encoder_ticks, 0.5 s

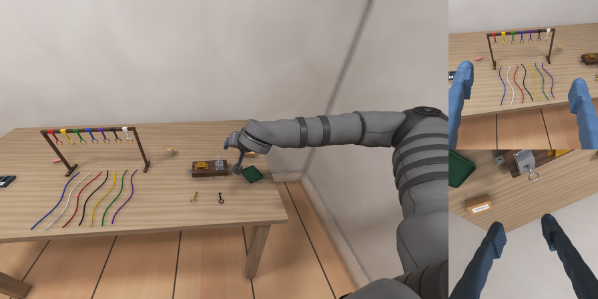R joints 95 57 -103 123 -164 83 -100, 612 -262 1010, 73 -7 -68, 33 91 26, 48. L joints 4 63 64 114 -117 116 -56, 389 514 1295, 84 -39 -38, -47 -87 -15, 124. Camera 101 -30 1439, 73 -27 -62, -35 -94 0
3130,2696,880,3444,184,2998,911,48,2097,2768,2776,3350,716,3369,1411,124

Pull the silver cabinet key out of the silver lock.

3140,2476,787,3260,229,3039,832,48,2097,2767,2776,3350,717,3369,1411,124
